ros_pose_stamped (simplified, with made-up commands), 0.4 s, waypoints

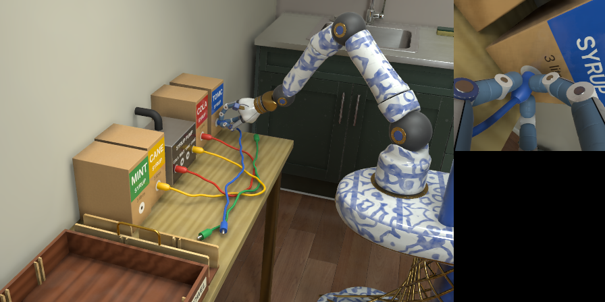R 658 -255 61, 84 -10 -53, 17 -88 43, 13, tips 0 -17 145, 7 4 145, -17 7 145. Camera 213 1365 838, 23 -85 -47, -96 -27 2
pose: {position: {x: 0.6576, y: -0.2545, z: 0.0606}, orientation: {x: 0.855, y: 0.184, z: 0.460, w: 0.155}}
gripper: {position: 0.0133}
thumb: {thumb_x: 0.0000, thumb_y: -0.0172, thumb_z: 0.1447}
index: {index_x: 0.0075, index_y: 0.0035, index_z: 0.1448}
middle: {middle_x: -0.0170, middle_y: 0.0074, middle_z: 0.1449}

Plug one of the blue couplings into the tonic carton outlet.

pose: {position: {x: 0.6748, y: -0.2559, z: 0.0606}, orientation: {x: 0.854, y: 0.184, z: 0.460, w: 0.155}}
gripper: {position: 0.0001}
thumb: {thumb_x: -0.0005, thumb_y: -0.0044, thumb_z: 0.1383}
index: {index_x: -0.0028, index_y: -0.0033, index_z: 0.1375}
middle: {middle_x: 0.0001, middle_y: -0.0010, middle_z: 0.1359}
